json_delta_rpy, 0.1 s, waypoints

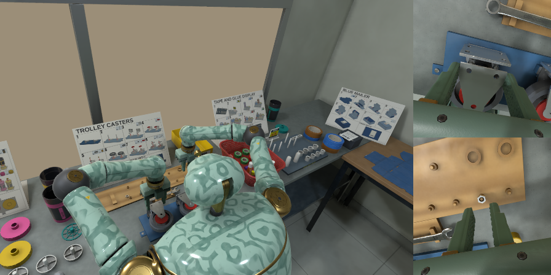R 588 -179 80, 1 0 -100, -1 -100 0, 22. L 448 48 88, -1 1 -100, 1 -100 -1, 59. Base. Camera -184 315 926, 64 -50 -58, -55 -83 10

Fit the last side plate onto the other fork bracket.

{"right": {"position": {"x": 0.0, "y": -0.1, "z": -0.1}, "rotation": {"roll": -0.2, "pitch": 0.1, "yaw": 0.0}}, "left": {"position": {"x": 1.0, "y": -0.1, "z": -5.7}, "rotation": {"roll": -0.1, "pitch": -0.1, "yaw": -0.5}, "grip": 0.45}, "base": {"forward": 0.0, "left": 0.1, "turn_left": 0.0}}
